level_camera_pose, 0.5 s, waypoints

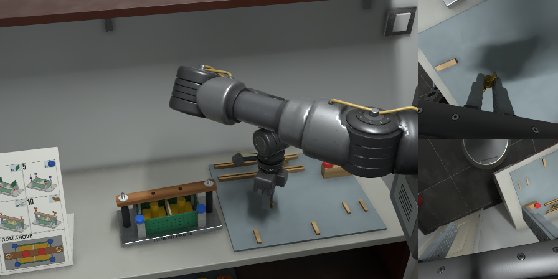R 603 615 1086, 0 100 0, -100 0 1, 110. L 149 1002 1092, 0 100 1, 41 -1 91, 16. Base. Camera 1066, 0 59 81, 100 1 0
R651654521500600500400500501110 L537751523500600501541499591016 B500500500

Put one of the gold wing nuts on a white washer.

L495736507500600500540500591000
